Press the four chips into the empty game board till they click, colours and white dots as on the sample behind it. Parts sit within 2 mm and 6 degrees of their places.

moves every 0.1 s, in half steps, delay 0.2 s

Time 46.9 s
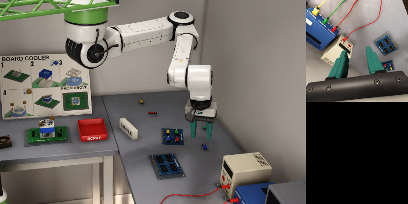C527 R551692568513598515404508527042e530619641

R534566586509490498500
R532568586507490497500e470540539
R532566588509488498500
R530564589509488498500
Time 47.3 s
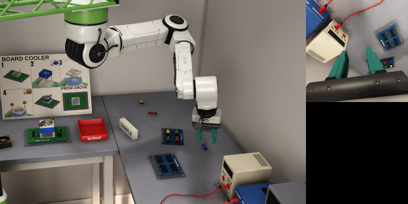C527 R558706586513597522403508521042e525625650

R528560589509490498500
R523560592508490500500
R523558592508490502500
R521554592508490502500
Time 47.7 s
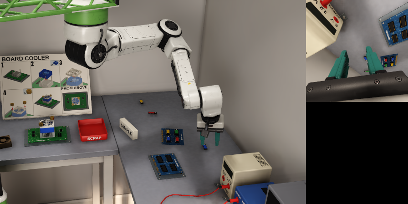C527 R565722607511595530401508512042e518633658

R519550591508490500500
R516546595510488500500
R514540594510488502500
R512536594507490503500
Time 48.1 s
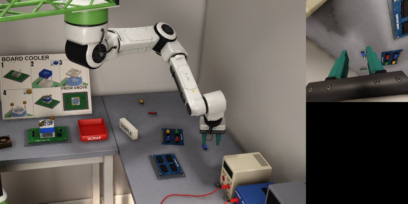C527 R569732625508593535400506506042e514637661

R508532593507490503500
R506528593507490503500
R505532591507490503500
R504536586507490503500
